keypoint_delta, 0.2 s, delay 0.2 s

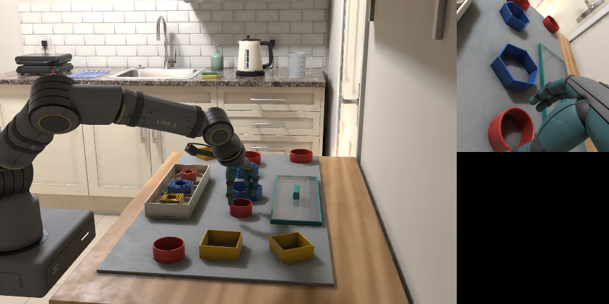R 24 433 1102, 0 100 0, 59 0 81, 64, tips 13 1 105, 18 77 105, 4 78 105. Base. Camera 487, 0 28 96, 100 1 0

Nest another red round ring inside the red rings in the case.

R500520499502500504497500497t500501500i500499500m500500499
